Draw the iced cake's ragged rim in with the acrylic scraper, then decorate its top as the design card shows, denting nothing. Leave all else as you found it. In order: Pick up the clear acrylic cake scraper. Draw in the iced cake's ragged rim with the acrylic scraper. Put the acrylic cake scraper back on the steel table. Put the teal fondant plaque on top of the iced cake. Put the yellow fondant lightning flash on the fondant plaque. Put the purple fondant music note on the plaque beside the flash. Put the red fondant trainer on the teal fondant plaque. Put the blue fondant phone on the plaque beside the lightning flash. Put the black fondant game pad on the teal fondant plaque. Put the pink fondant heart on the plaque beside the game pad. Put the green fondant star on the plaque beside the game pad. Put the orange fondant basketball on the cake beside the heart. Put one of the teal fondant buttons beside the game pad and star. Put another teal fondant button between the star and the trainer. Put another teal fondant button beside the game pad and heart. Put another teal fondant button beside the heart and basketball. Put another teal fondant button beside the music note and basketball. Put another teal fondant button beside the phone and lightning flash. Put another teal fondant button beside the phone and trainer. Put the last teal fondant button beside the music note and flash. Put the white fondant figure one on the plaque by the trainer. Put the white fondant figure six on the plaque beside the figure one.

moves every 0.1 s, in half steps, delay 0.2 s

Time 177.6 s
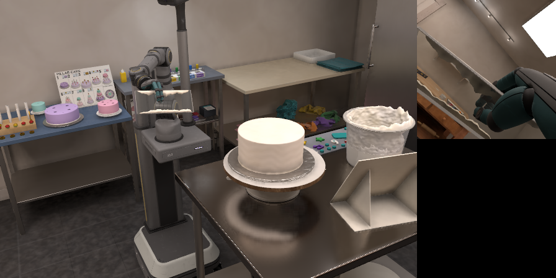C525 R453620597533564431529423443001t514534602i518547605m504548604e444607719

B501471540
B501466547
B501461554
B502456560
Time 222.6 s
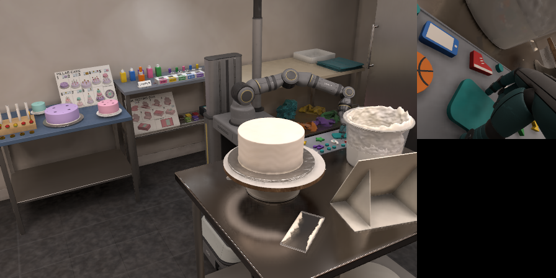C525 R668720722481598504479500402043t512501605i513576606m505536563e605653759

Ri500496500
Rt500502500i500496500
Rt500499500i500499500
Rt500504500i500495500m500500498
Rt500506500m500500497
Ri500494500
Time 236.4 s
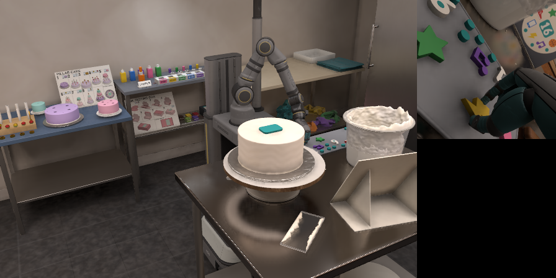C525 R614720704483598492539499408011t513523604i513556605m505537560e570606745

R500454498t501511497
R500446498m500500497
R500452498
hold
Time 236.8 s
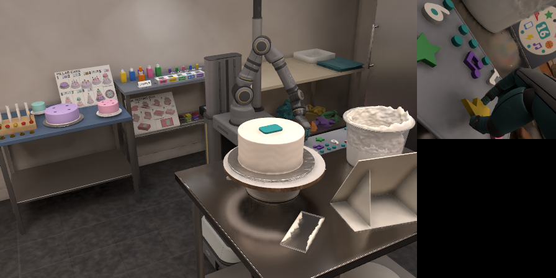C525 R614714704483598492539499408011t513523604i513556605m505537556e565604744

Rm500501498
R500498498
hold
hold
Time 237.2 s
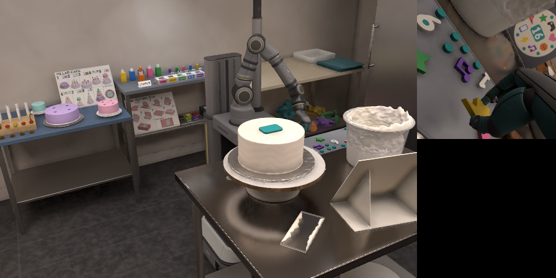C525 R614708704483598492539499408011t513523604i512556605m505537553e559602743

R491484483500496500500
R479464467500490500500
R466438443500480500500
R458422429500472500500
R451406416500466500500
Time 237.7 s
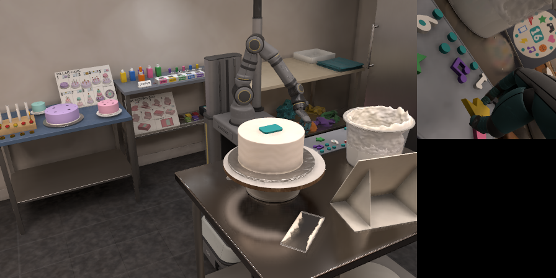C525 R613706702483598492541499409011t513523604i512556605m505538553e556601742

R445398409500462502500
R443392405500460502500e374518490
R442392403500460502500e384528480
R442392403500460500500e393536466
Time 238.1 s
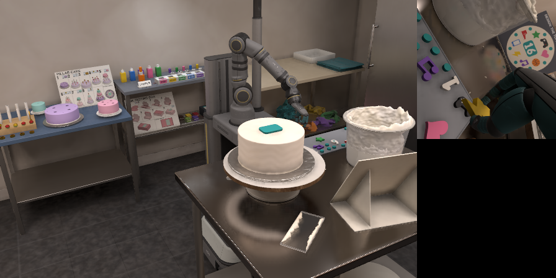C525 R605691688485598489557500418011t513523604i512556605m505538553e535600741

R442392401498460500500e406540455
R442392403498458502500e419546442
R442394403498458502500e434550433
R440396402500460502500e451552428
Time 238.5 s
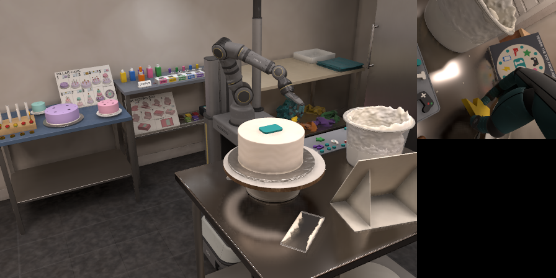C525 R595671671489598486575499434011t513523604i512556605m505538553e516606736

R434402401500460500500e467550423
R419418400498460502500e475552423
R405440400498460502500
R389466403498460502500
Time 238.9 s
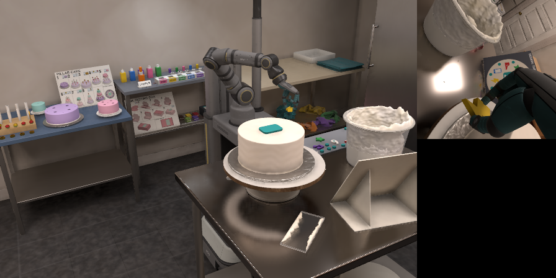C525 R584653654492598484589500455011t513523604i512556605m505538553e506615724

R382486407498462500500
R386504416498466500500
R396516427498472500500
R420532444498482502500
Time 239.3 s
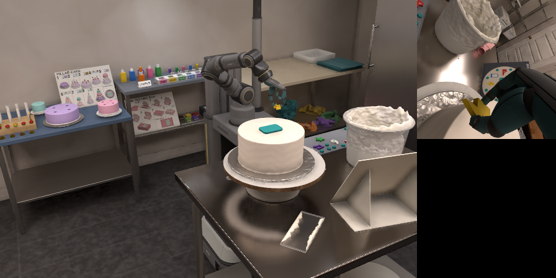C525 R566645637496598482598500478011t513523604i512556605m505538553e502625711

R443542460
R469544478
R488538490500500500500
R498524498
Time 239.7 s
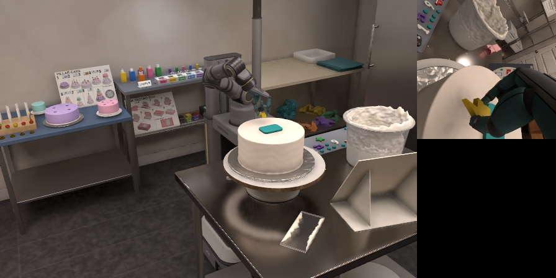C525 R550650627499598481600500492011t513523604i512556605m505538553e502632704

hold
hold
hold
Rt500508498i501492498
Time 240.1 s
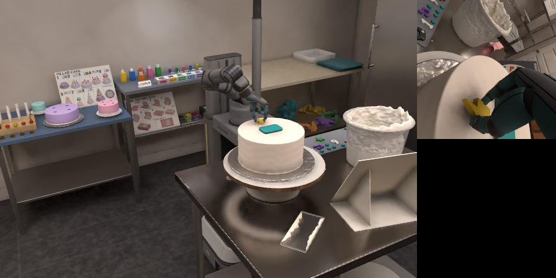C525 R548655625499598481600500492011t513523604i512556605m505538553e501634704

Rt500503500i500497500
Rt500499500i500501500
Rt500499500i500501500
Rt500498500i500502500
Rt500498500i500502500
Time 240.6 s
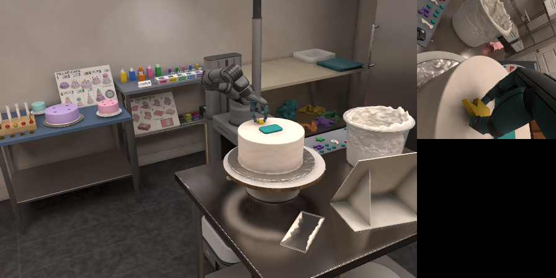C525 R548655626499598481600500492013t512522604i512557606m505538553e501634704

Rt500497500i500503500
Rm500499502
Rm500500505
Rt500498500m500500505
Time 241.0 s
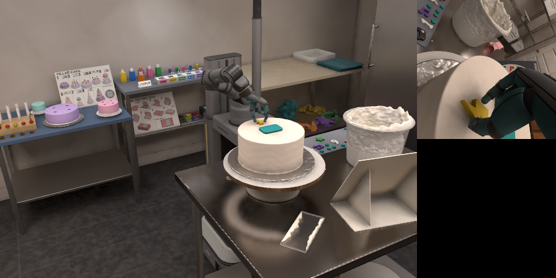C525 R548655626499598481600500492017t512520604i512560605m505538553e501634704

R500498498m500500505
R502482500m500499504
R507466505m500499503
R527450523500498500500m500500503
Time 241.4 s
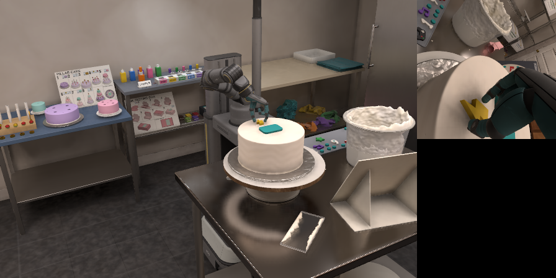C525 R548654625499598481600500492019t512518604i512561605m505537559e501634704

R552448545500494500500
R579460570500488500500e498478521
R599478589500484500500e494482524
R609498597500482500500e490488522
